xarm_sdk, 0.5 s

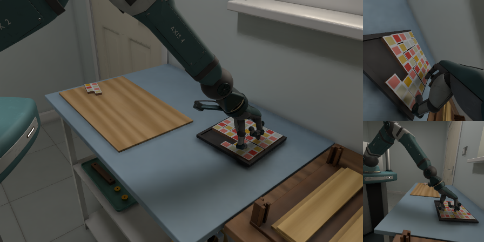R 678 261 37, 24 -23 -94, 68 73 0, 32, tips 15 15 108, 16 79 109, 7 44 69. Base. Camera 505 -426 518, -3 86 -52, 100 5 2
arm.set_servo_cartesian([678.4, 260.6, 36.9, -179.9, 19.5, 137.1])
arm.set_gripper_position(283)
arm.move_thumb(15.4, 14.9, 108.0)
arm.move_index(15.8, 79.5, 108.6)
arm.move_middle(6.6, 44.1, 69.4)
base.move(0.0, 0.0, 0.0)

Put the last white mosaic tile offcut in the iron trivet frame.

arm.set_servo_cartesian([653.2, 276.5, 50.7, -180.4, 17.0, 136.0])
arm.set_gripper_position(303)
arm.move_thumb(15.4, 12.9, 110.0)
arm.move_index(15.8, 80.5, 110.6)
arm.move_middle(6.6, 43.8, 73.6)
base.move(-0.3, 0.0, 0.0)
